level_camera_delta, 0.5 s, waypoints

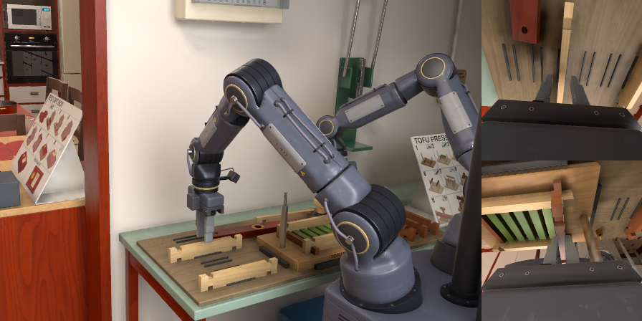R 309 484 1391, 20 93 -32, 85 0 53, 11. L -68 533 1264, 1 100 0, 53 -1 -85, 31. Base. Camera 1402, 1 25 97, 100 -5 0

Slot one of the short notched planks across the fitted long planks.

R501512500501500500489 L500500500 B500500500
